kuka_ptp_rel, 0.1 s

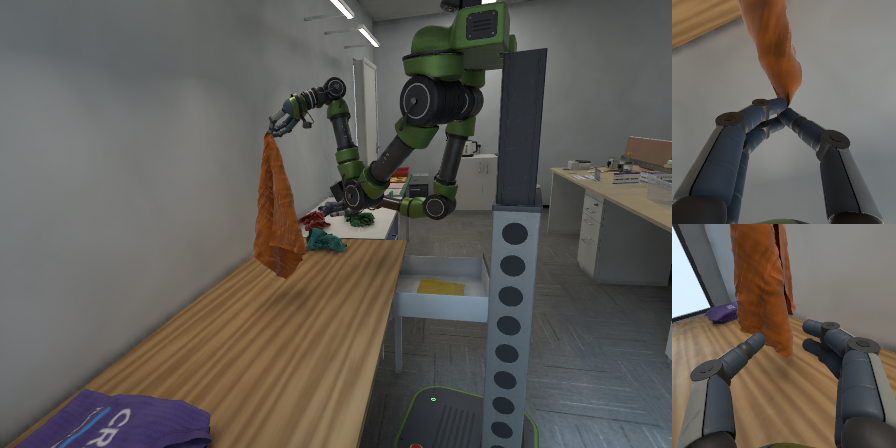R joints 9 6 92 89 -110 10, 545 -60 1060, 49 87 -8, 87 -50 0, 41, tips 0 -30 146, 12 28 147, -12 28 147. L joints -26 40 124 -71 -100 -115, 624 148 1388, 79 15 -59, 5 95 32, 0, tips 0 3 145, 12 -6 146, -12 -5 146. Torso joints 699. Base. Camera -142 1185 1411, 45 -85 -27, -89 -45 -6

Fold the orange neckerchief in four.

R: PTP_REL {A1 -0.86, A2 2.26, A3 -3.65, A4 -0.44, A5 -0.45, A6 -1.54}
L: PTP_REL {A1 -0.04, A2 0.00, A3 0.09, A4 -0.05, A5 -0.02, A6 -0.07}
